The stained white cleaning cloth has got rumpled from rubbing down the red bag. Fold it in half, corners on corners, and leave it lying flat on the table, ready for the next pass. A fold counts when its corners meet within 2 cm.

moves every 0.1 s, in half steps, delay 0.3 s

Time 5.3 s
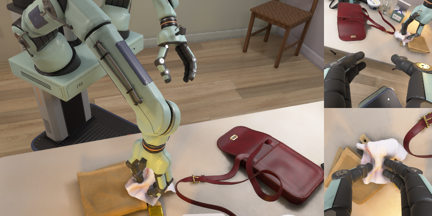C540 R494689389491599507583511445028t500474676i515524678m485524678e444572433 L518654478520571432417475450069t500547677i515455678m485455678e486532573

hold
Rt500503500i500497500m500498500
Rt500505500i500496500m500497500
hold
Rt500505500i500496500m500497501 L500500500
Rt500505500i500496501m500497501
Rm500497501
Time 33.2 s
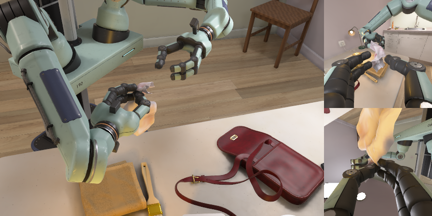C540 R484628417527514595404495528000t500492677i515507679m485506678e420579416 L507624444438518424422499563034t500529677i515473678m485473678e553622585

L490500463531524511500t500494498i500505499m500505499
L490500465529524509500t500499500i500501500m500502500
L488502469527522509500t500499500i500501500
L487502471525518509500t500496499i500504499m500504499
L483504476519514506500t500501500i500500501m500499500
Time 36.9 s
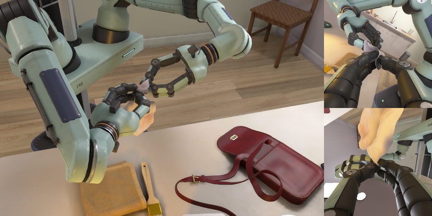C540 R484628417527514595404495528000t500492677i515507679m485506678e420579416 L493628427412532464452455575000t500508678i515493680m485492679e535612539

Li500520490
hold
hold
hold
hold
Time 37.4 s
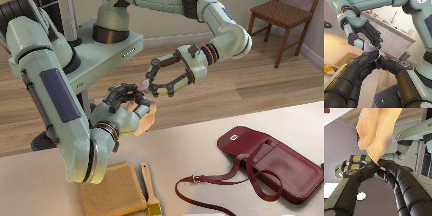C540 R484628417527514595404495528000t500492677i515507679m485506678e420579416 L493628427412532464452455575000t500506677i515494679m485493678e535612539

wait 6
Rt500520489i500486493m500487494
Rt500506495i500497497m500498498
Rt500491499i500509499m500510500
Rt500487500i500513500m500513501
Rt500485501i500514501m500514501
Rt500491501i500508501m500508501
Rt500497500m500502500
Ri500500499
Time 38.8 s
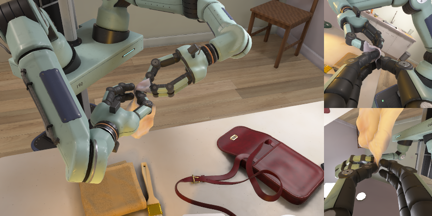C540 R484628417527514595404495528009t500484677i515515678m485515678e420579416 L493628427412532464452455575000t500506677i515494679m485493678e535612539

Ri500499500
Rt500501500
hold
hold
hold
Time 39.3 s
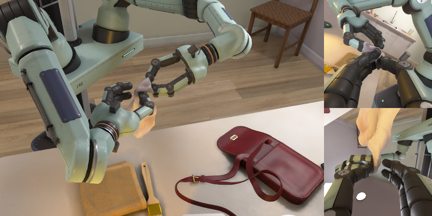C540 R484628417527514595404495528019t500478677i515520678m485520678e420579416 L493628427412532464452455575000t500506677i515494679m485493678e535612539

hold
hold
R497498490 L502500502
R493498477t500496500i500504500m500503500 L505500506
R488496463498500498500t500493500i500507500m500507500e473532475 L507500507498502498500
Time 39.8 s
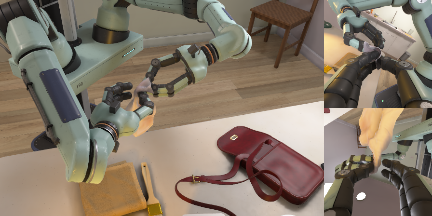C540 R484628417527514595404495528018t500479677i515519678m485520678e420579416 L493628427412532464452455575000t500506677i515494679m485493678e535612539

R485496457496500496500t500490500i500510500m500510500e462540470 L507500509496504496500
R484496462491500489500t500490500i500510500m500510500e463532476 L505500507489508489500
R482498470486502481500m500507500e464514484 L503500506480512482500
R482502480479502472500e463490496 L500500504469518473500
R479506488474502465500 L498500504462524466500
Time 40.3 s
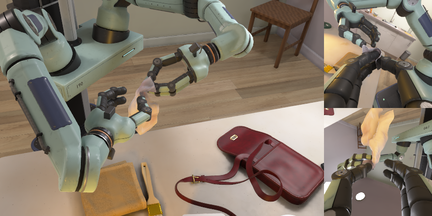C540 R481628409527515595404498528033t500471677i515527678m485527678e415585412 L495628429412533464453458577000t500506677i515494679m485493678e535612540

R479506494471502461500 L496502502459528462500
R479506494469502461500 L496502500457528463500
R479508494467502459500 L496502502455526463500
R479508496467502459500 L496500502455526461500e503484508
R479506496469502461500 L496502502457528461500
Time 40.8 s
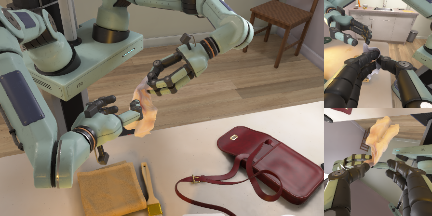C540 R476629405534526590408531526044t500466677i515532678m485532678e406582411 L495629430417546469463496593000t500506677i515494679m485493678e533607538

R477508495469504461500 L494502503457528461500
R477510495467502461500 L494502503457528463500
R477508497467502461500 L496502502459526462500
R480508498463498462500 L496504502464526464500
R478512499460496464500 L494504503470526465500
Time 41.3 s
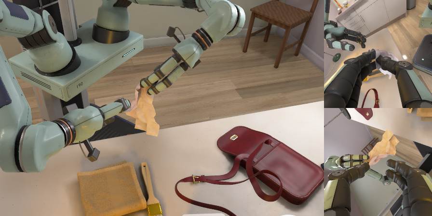C540 R471632403548536580427567514044t500466677i515532678m485532678e395572415 L494630430428561467494542591000t500506677i515494679m485493678e533602540

R476512501454494467500 L492504501482524466500
R474512505450490469500 L494504499490522467500
R472514505446488472500 L492502499496522468500
R472516505445488474500 L494504499498522468500e467468474
R475514507443488474500 L492504499500520468500
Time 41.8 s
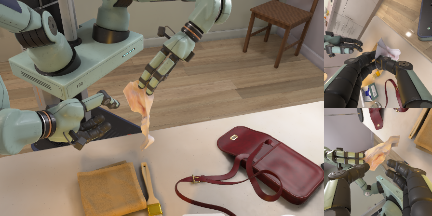C540 R466635403559545568453587483044t500466677i515532678m485532678e385563422 L493631431441573465530560574000t500506677i515494679m485493678e533596543

R475514507443488474500 L492506499500520468500
R475514507445488474500 L492504499498520468500
R477514507449488476500 L492506499499518472500
R480512504460490480500 L494504499499516476500
R486508504470492487500 L496502498500512482500
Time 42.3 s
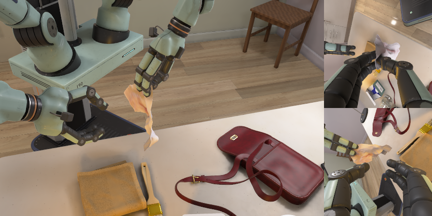C540 R459639403565559548479575437044t500466677i515532678m485532678e377551434 L491633430458587474559548565000t500506677i515494679m485493678e525587537

R492506503483496494500 L498502500501506490500
R498502502
hold
hold
hold
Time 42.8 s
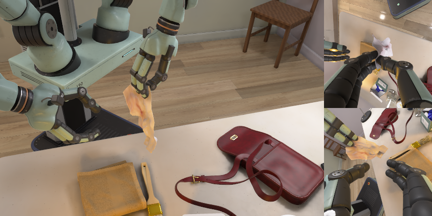C540 R455642404570562535492556417044t500466677i515532678m485532678e373545442 L490634430470593478573537558000t500506677i515494679m485493678e519582533

hold
hold
hold
hold
hold
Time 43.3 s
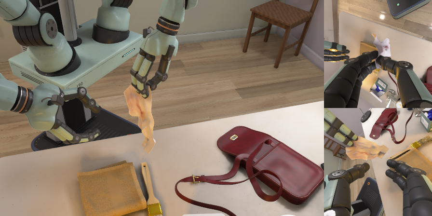C540 R455642404570562535492556417044t500466677i515532678m485532678e373545442 L490634430470593478572537558000t500506677i515494679m485493678e519582533

hold
hold
hold
R502502502494498501500t500502500i500498500m500498500 L503512506498502500500
R507504505486494502500t500504499i500497499 L505528511498504502500
